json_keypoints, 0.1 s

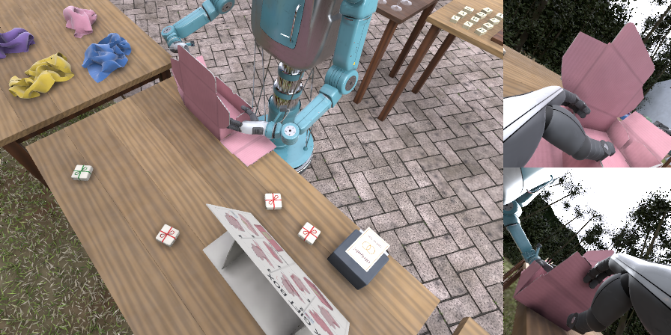R 420 -209 865, 25 81 -53, 16 51 85, 59, tips 15 10 124, 21 84 125, 4 84 125. L 427 110 854, -6 -99 -14, -99 8 -11, 64, tips 27 -9 125, 21 -88 126, 8 -88 126. Base. Camera 920 717 1669, -39 -39 -83, -75 65 4
{"right": {"points": [389.6, -305.9, 929.6, 413.8, -229.3, 832.0, 426.6, -189.0, 898.9], "thumb": [14.9, 9.8, 124.0], "index": [21.2, 84.1, 125.3], "middle": [3.9, 83.9, 125.2]}, "left": {"points": [434.1, 228.6, 871.6, 385.1, 113.3, 849.8, 468.4, 106.8, 858.9], "thumb": [26.7, -8.9, 124.9], "index": [21.3, -87.8, 125.5], "middle": [8.3, -88.1, 125.5]}, "base": [0.0, 0.0, 0.000]}

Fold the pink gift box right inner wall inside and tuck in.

{"right": {"points": [394.5, -279.7, 937.0, 416.8, -198.2, 843.0, 426.9, -160.0, 912.4], "thumb": [14.9, 9.2, 124.0], "index": [21.2, 83.7, 125.3], "middle": [4.0, 83.5, 125.3]}, "left": {"points": [432.2, 229.8, 859.2, 381.2, 114.6, 838.6, 467.9, 107.9, 846.1], "thumb": [15.2, -6.2, 124.6], "index": [21.1, -87.4, 125.5], "middle": [4.6, -87.8, 125.7]}, "base": [-0.1, 0.0, 0.000]}
